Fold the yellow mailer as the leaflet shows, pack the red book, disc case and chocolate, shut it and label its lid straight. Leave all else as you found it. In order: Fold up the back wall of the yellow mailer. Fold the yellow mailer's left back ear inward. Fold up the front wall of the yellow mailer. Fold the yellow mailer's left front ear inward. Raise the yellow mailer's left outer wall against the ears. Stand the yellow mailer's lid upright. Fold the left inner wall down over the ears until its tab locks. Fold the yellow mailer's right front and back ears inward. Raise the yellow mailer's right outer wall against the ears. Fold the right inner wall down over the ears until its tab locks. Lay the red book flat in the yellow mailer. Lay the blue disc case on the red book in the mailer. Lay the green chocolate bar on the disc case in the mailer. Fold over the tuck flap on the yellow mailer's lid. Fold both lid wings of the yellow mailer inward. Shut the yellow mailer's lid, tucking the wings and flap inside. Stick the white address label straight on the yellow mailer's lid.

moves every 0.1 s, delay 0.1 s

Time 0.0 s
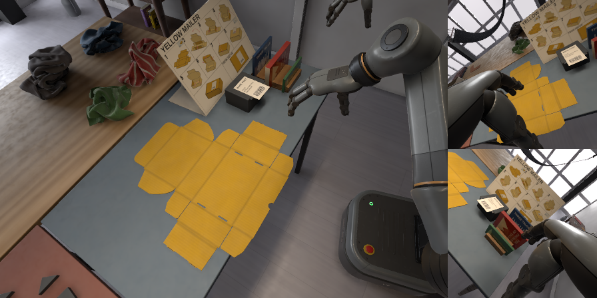C556 R588634454500600499405500532096t517487622i529606624m506607625r482607621e702580457 L545624358500600500595500468096t517513622i529394623m506393625r482393621e575609264

hold
B500500503
B500500510
B500500520
R499500499 B500500531
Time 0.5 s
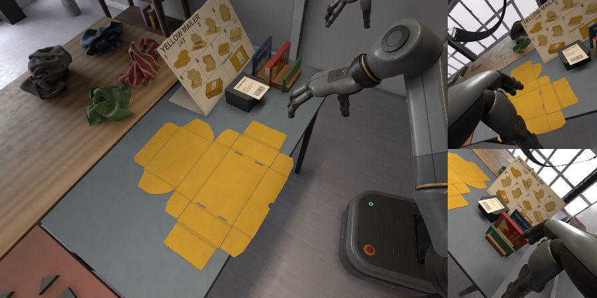C556 R586634453500600499405500531096t517487622i529606624m506607625r482607621e701580457 L544623356500600500595500469096t517513622i529394623m506393625r482393621e576609263

L499500498 B500500540
B500500548
L500500498 B500500555
R500499499 B500500561
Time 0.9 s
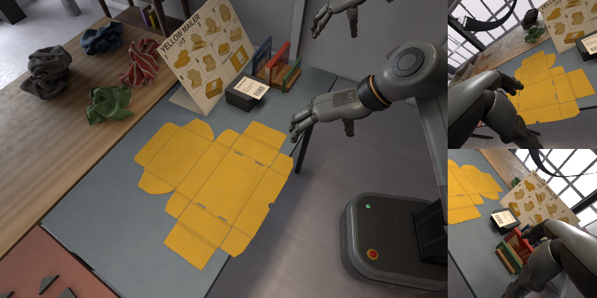C556 R572634440500600499402500518096t517487622i529606624m506607625r482607621e687581459 L543624338500600500598500482096t517513622i529394623m506393625r482393621e585609252

B500500567
B500500573
R500500498 B500500577
R500500498 B500500578
